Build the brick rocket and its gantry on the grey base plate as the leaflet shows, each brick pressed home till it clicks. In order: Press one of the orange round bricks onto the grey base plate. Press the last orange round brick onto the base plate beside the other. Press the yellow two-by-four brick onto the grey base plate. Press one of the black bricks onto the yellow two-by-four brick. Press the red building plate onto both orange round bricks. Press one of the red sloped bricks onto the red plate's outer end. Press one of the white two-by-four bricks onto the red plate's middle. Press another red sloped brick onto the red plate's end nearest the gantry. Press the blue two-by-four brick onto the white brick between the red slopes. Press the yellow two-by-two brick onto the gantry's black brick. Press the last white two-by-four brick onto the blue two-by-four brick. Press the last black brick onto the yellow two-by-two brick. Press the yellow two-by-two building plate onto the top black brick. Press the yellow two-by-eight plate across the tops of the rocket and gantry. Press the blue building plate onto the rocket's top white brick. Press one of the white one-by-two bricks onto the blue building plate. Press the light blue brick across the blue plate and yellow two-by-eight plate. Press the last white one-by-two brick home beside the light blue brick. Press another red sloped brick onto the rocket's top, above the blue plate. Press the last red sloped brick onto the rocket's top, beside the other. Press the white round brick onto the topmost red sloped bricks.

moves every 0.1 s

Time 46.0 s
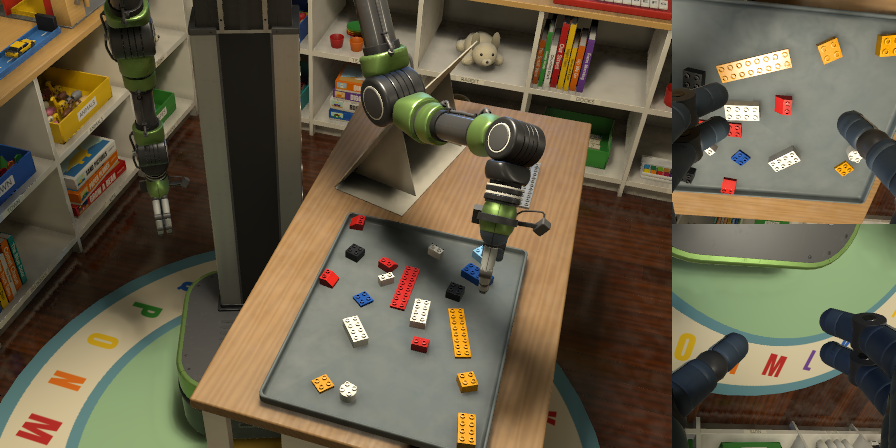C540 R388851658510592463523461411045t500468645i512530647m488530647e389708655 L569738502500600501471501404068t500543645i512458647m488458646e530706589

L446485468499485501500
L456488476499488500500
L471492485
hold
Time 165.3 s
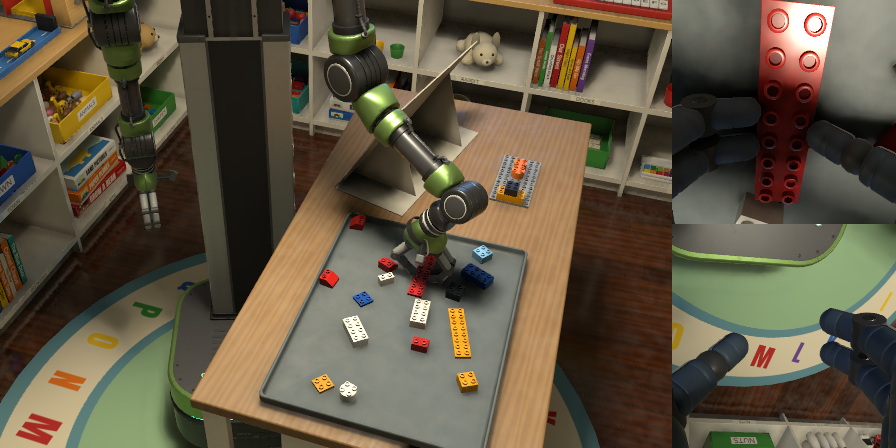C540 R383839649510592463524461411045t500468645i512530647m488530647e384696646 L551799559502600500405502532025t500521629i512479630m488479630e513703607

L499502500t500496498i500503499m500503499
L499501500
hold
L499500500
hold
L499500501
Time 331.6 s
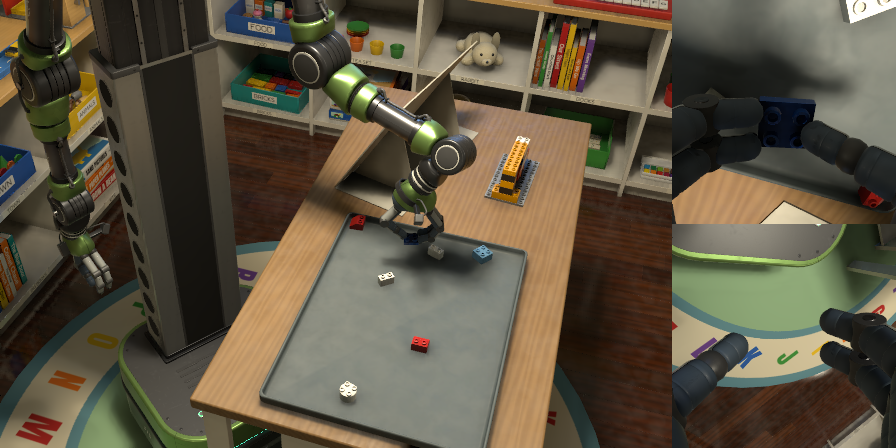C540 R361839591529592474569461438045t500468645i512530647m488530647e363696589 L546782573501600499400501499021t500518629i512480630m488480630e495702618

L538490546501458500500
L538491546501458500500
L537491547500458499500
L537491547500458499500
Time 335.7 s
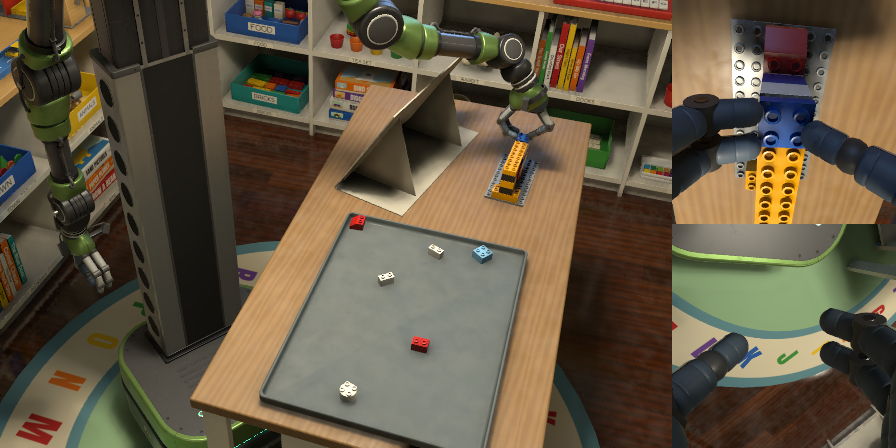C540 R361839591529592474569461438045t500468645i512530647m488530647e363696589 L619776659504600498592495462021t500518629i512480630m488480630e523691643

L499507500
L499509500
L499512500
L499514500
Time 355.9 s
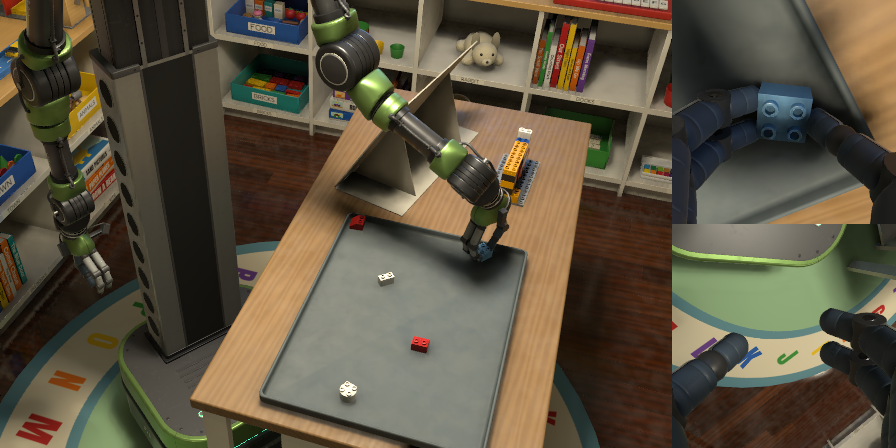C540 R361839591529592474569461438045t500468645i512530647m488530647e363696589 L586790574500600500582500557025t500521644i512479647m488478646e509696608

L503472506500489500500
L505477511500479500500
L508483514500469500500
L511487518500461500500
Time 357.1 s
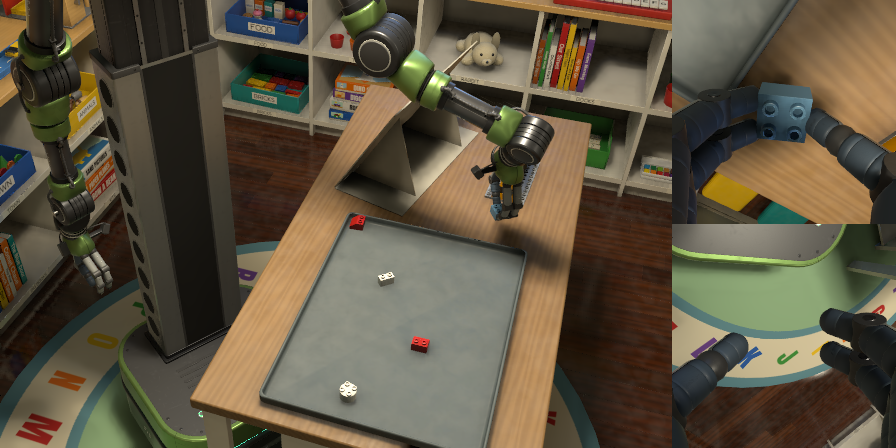C540 R361839591529592474569461438045t500468645i512530647m488530647e363696589 L596775592501600499468501595025t500521644i512479647m488478646e527688608

L511489524500453501500
L511489525500453501500
L510488525500454501500
L510488525500454501500
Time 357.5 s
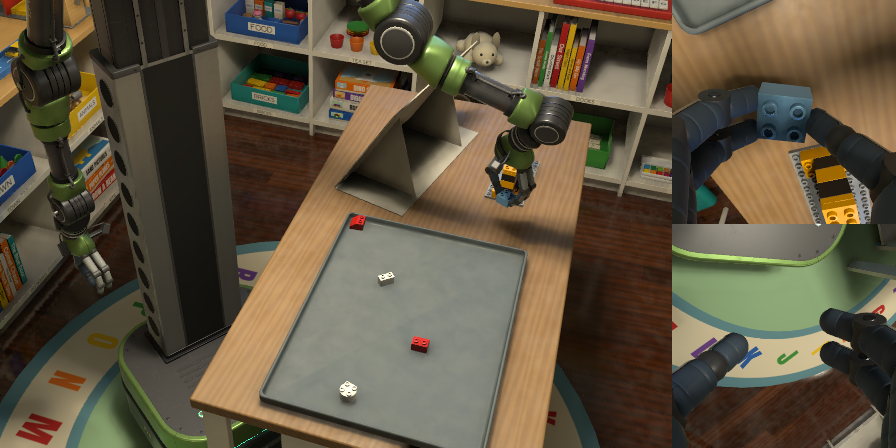C540 R361839591529592474569461438045t500468645i512530647m488530647e363696589 L600772600501600499425501566025t500521644i512479647m488478646e536682611

L510488525500454501500
L510488525501453502500
L510488525502453504500
L509489524502453504500
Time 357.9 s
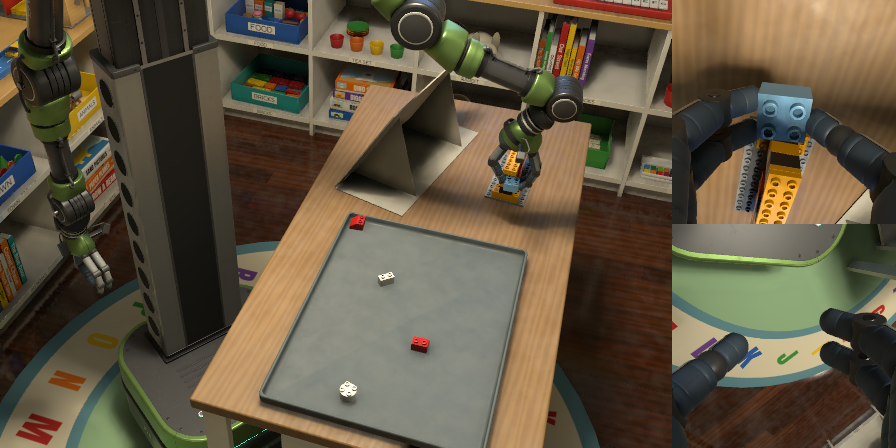C540 R361839591529592474569461438045t500468645i512530647m488530647e363696589 L603768607499600501402499520025t500521644i512479647m488478646e543677617

L509489524503454504500
L508490524502454501500
L509490525502454498500
L508492526501453495500
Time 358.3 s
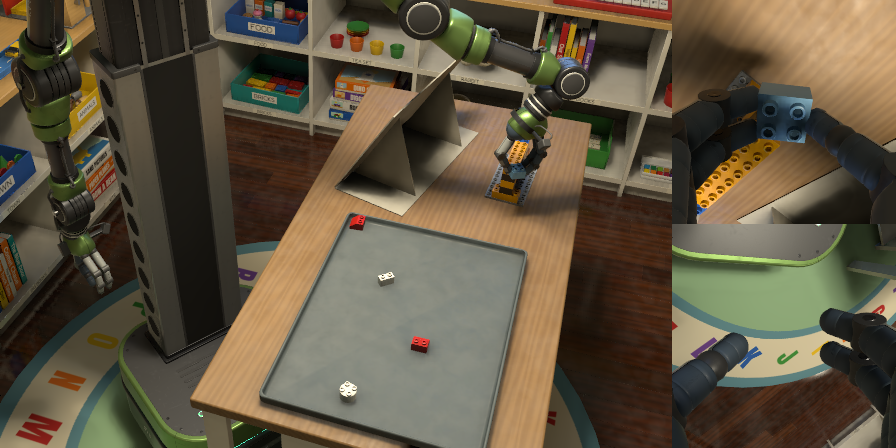C540 R361839591529592474569462438045t500468645i512530647m488530647e363696589 L607764615498600503405498469025t500521644i512479647m488478646e546675624

L508494527500453495500
L507497527499453496500
L507498527499454497500
L507499526500454498500
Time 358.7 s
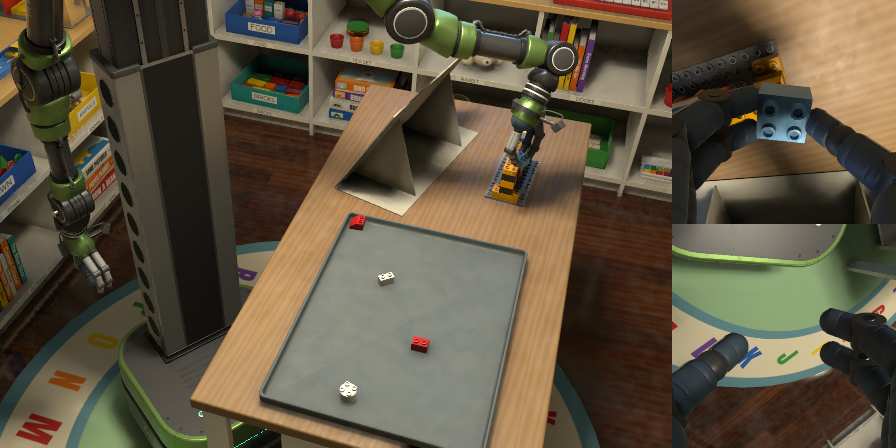C540 R361839591529592474569461438045t500468645i512530647m488530647e363696589 L610763624501600502434502425025t500521644i512479647m488478646e540682631

L507498526500453499500
L507498526500453500500
L507498526500453500500t500474488i500524490m500524490
L507498526500453499500
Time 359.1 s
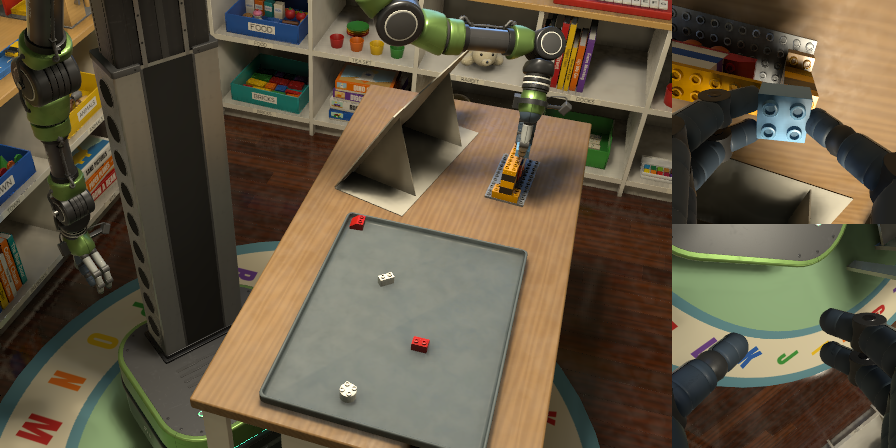C540 R361839591529592474569461438045t500468645i512530647m488530647e363696589 L613763632500600503480503402025t500521644i512479647m488478646e534685636

L506499526500453499500
L506498526500453499500
L506499526500453500500
L506498526500453500500
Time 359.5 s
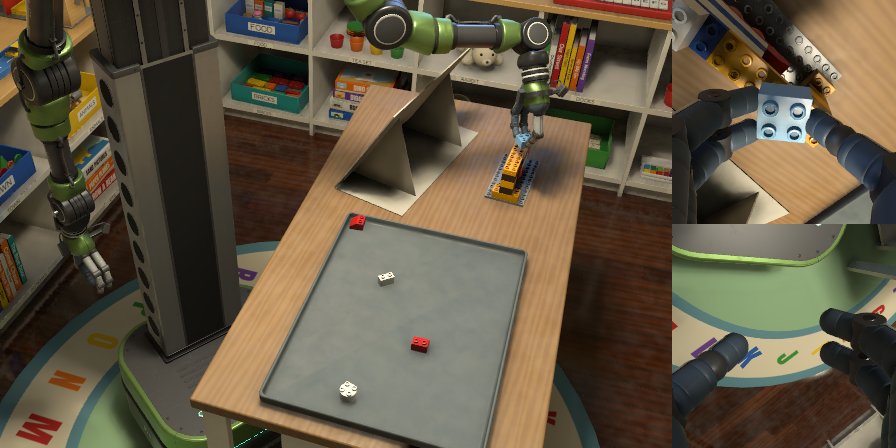C540 R361839591529592474569461438045t500468645i512530647m488530647e363696589 L615762641498600502532503405025t500521644i512479647m488478646e528689639

L506499527500453500500
L505498526501454499500
L505499526501455499500
L505499524501458499500
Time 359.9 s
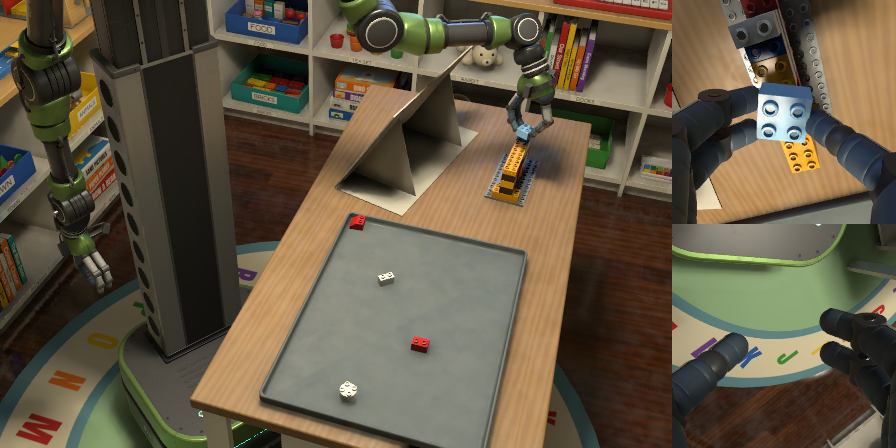C540 R361839591529592474569461438045t500468645i512530647m488530647e363696589 L617761649497600502575504434025t500521644i512479647m488478646e524692640

L504501520500463499500
L503506515500472500500
L501511510500481500500
L500511505
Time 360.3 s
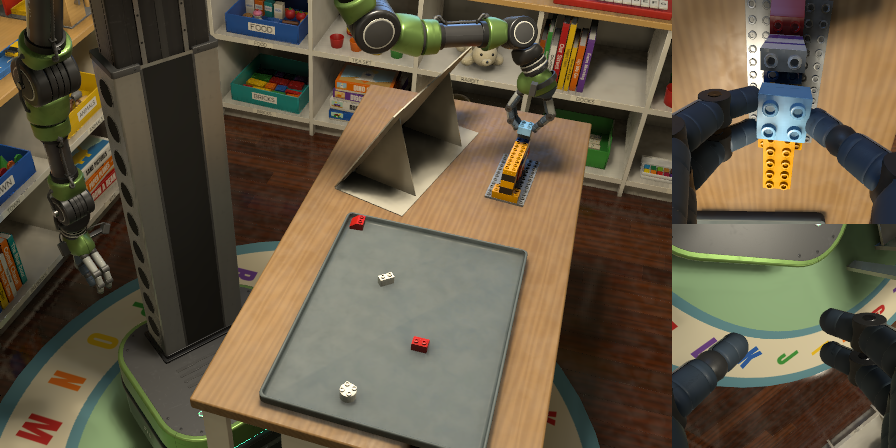C540 R361839591529592474569461438045t500468645i512530647m488530647e363696589 L618763654496600500591504459025t500521644i512479647m488478646e522692640

hold
L500503501501498499500
hold
hold
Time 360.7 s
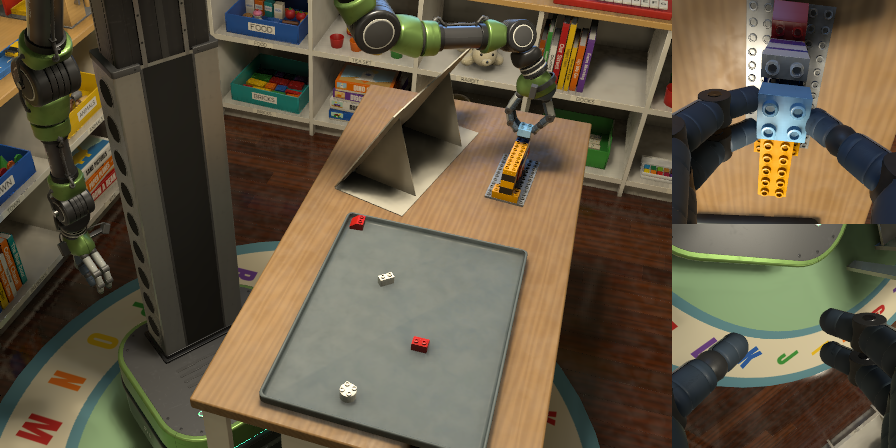C540 R361839591529592474569461438045t500468645i512530647m488530647e363696589 L619765655497600501592503462025t500521644i512479647m488478646e522693640

hold
L498500499
L497501498
L497505498
L498509498
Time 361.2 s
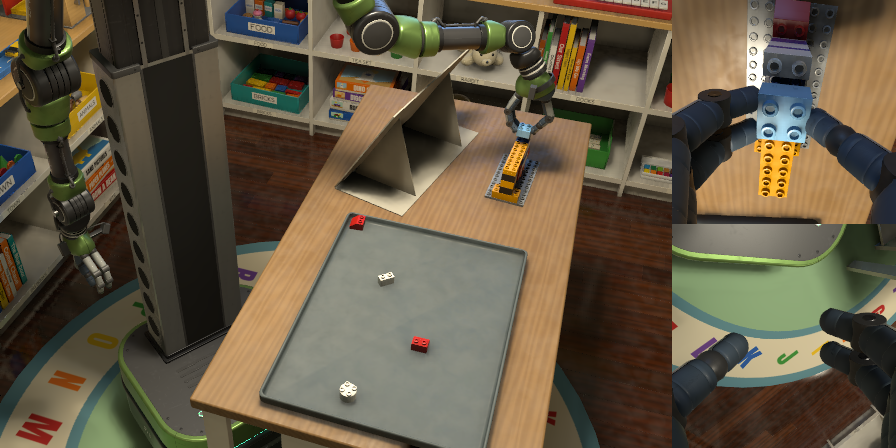C540 R361839591529592474569461438045t500468645i512530647m488530647e363696589 L618765654497600501592503462025t500521644i512479647m488478646e521693640

L498513499
L499514500
L500512501
L501507502
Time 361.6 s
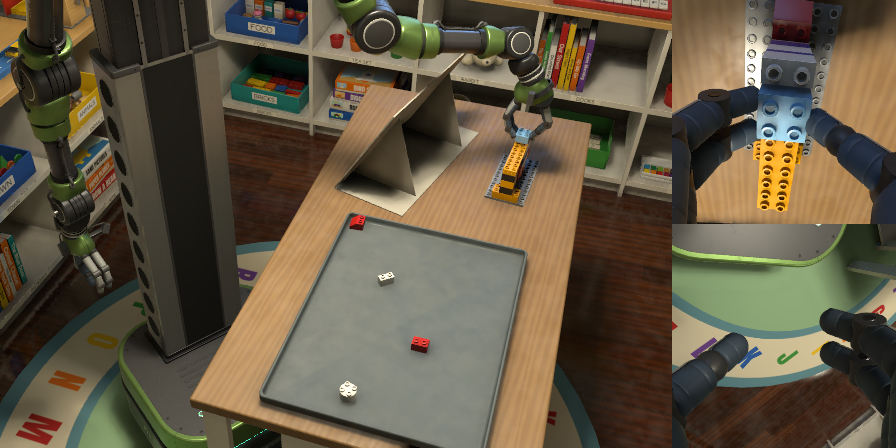C540 R361839591529592474569461438045t500468645i512530647m488530647e363696589 L618769654497600501592503462025t500521644i512479647m488478646e522692640

L500504501
L500503501
L499504500
L500505500
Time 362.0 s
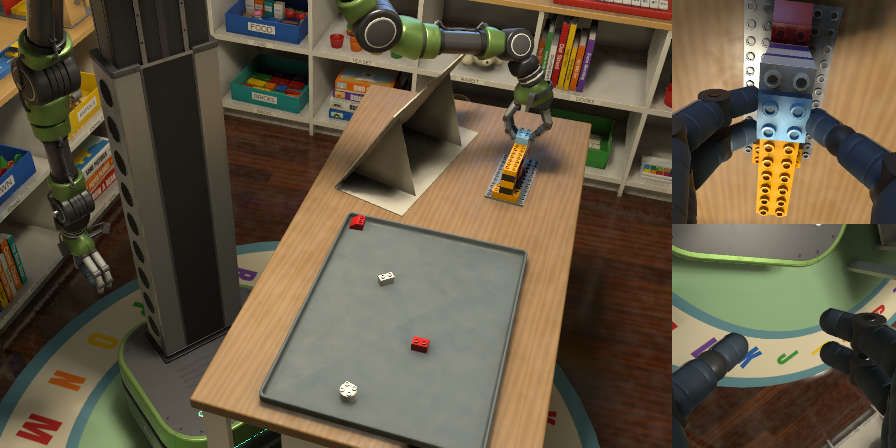C540 R361839591529592474569461438045t500468645i512530647m488530647e363696589 L618770655497600501592503462025t500521644i512479647m488478646e523692641

L499508500
L499510500t500475489m500524489
L499513500
L499515499
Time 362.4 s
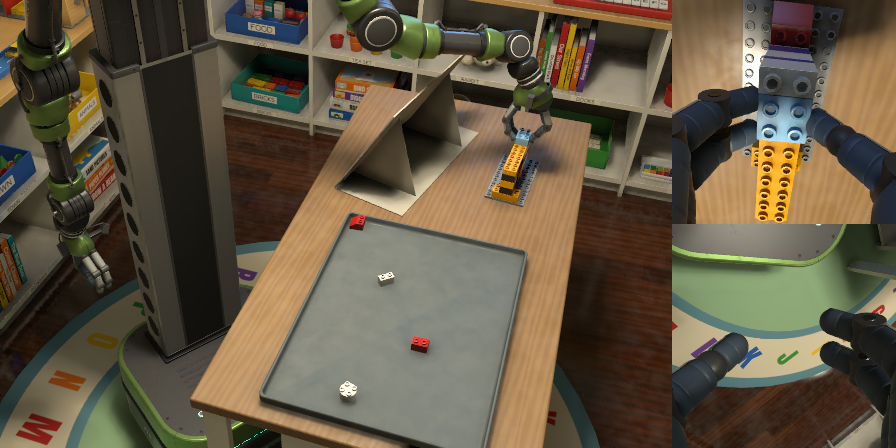C540 R360839591529592474569461438045t500468645i512530647m488530647e363696589 L618771655497600501592503462025t500521644i512479646m488478646e524692641

hold
L499512499
Lt500473487i500524491m500522492
hold
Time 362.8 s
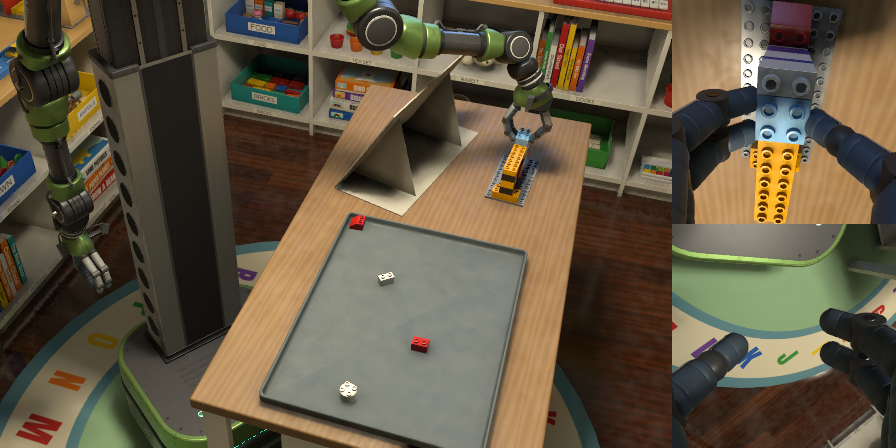C540 R360839591529592474569461438045t500468645i512530647m488530647e363696589 L618772655498600501593502462025t500520644i512478646m488478645e524691641

hold
L498506500
L498501500t500480492i500519494m500518495
L498500500t500493498i500507499m500506499
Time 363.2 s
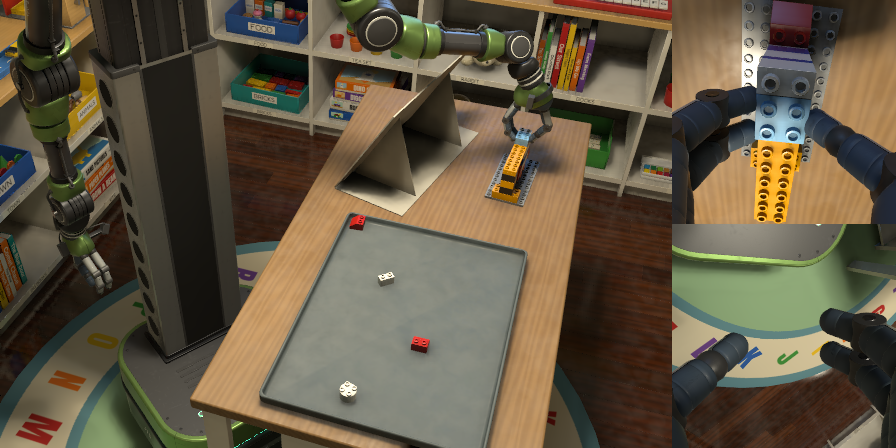C540 R361839591529592474569461438045t500468645i512530647m488530647e363696589 L618771655497600501592503462025t500520644i512478646m488477646e524692641

Lt500501500i500499500m500499500
Lt500502500i500498500m500498500
Lt500503500i500497500m500497500
Lt500503500i500497500m500497500
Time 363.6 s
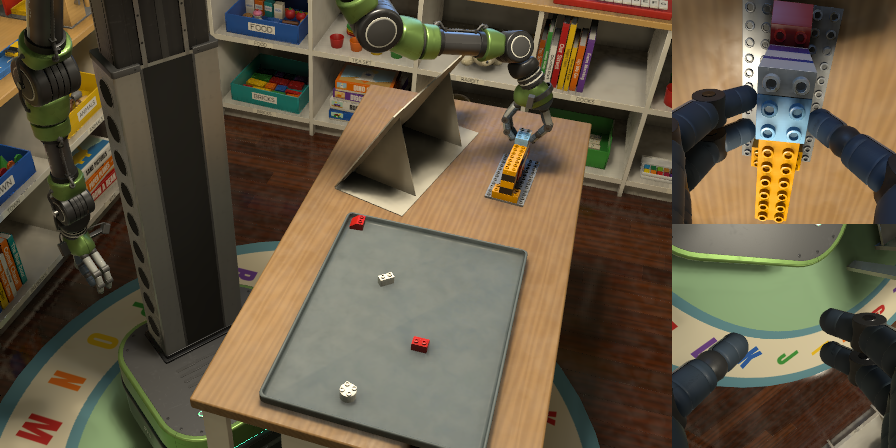C540 R361839591529592474569461438045t500468645i512530647m488530647e363696589 L618771655497600501592503462032t500524644i512475647m488474646e523692641

hold
Lm500500499
L499498499t500505501i500496500m500497500
L499489499t500506501
L498480497500501500500m500496501
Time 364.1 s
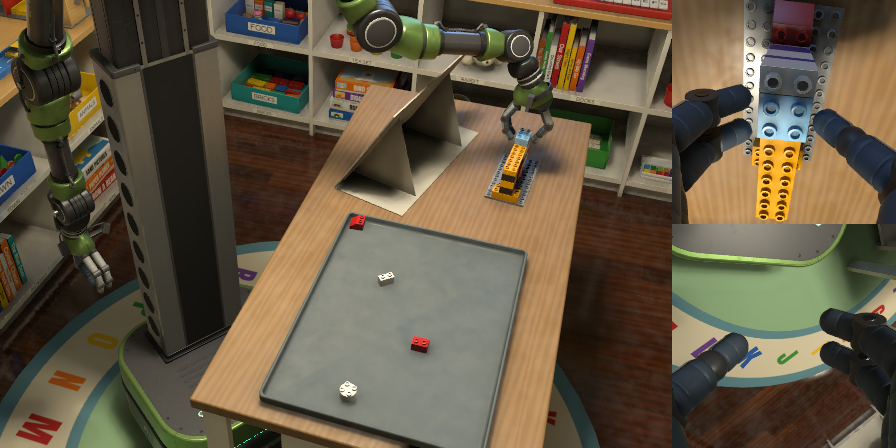C540 R361839591529592474569461439045t500468645i512530647m488530647e363696589 L618771655497600501592503462040t500528645i512471647m488472646e523692641

L494477492500505499500t500503501
L486482484500509500500i500499500
L476490472500516500500t500501500
L468496461500522500500
